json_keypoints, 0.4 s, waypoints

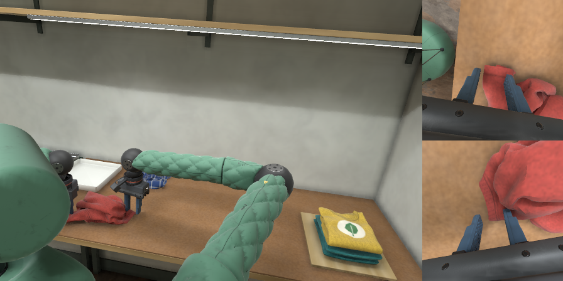R 681 63 31, 0 4 -100, 18 98 3, 35. L 584 278 32, 0 0 -100, 100 0 0, 40. Base. Camera -202 -330 680, 93 12 -35, 15 -99 7
{"right": {"points": [680.8, 59.0, 150.6, 675.8, 36.0, 29.7, 685.7, 90.4, 31.6]}, "left": {"points": [583.9, 277.7, 152.5, 614.2, 277.9, 32.6, 554.3, 277.9, 32.4]}, "base": [0.0, 0.0, 0.000]}

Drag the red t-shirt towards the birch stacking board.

{"right": {"points": [680.8, 58.5, 140.5, 675.7, 35.5, 19.6, 685.6, 89.9, 21.5]}, "left": {"points": [583.9, 277.6, 141.2, 614.1, 277.8, 21.2, 554.3, 277.9, 21.1]}}
